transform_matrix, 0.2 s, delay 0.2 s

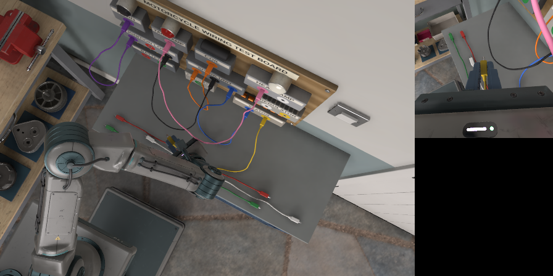R 508 -88 152, 30 67 -68, 91 -40 0, 11. Base. Camera 398 -256 1335, 14 7 -99, 45 -89 0
matrix: 0.273 0.914 0.299 0.508 0.621 -0.405 0.671 -0.088 0.734 0.002 -0.679 0.152; gripper: 0.011
base: 0.000 0.000 0.000

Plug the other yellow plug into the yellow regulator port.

matrix: 0.449 0.748 0.489 0.498 0.511 -0.664 0.546 -0.183 0.733 0.005 -0.680 0.184; gripper: 0.000
